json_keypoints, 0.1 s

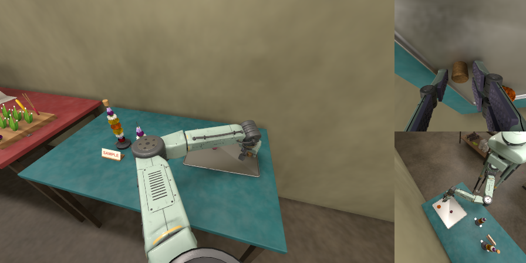R 800 -189 32, 42 -26 -87, 52 86 0, 35. Base. Head 8 39. Camera 241 11 601, 77 10 -63, 13 -99 0
{"arm": {"points": [748.9, -157.8, 135.9, 785.4, -212.4, 31.8, 813.9, -165.3, 31.6]}, "base": [0.0, 0.0, 0.000], "head": [0.133, 0.685]}

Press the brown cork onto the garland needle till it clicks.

{"arm": {"points": [748.8, -157.8, 136.1, 794.4, -197.5, 31.9, 804.8, -180.3, 31.9]}, "base": [-0.1, 0.0, 0.000], "head": [0.134, 0.685]}
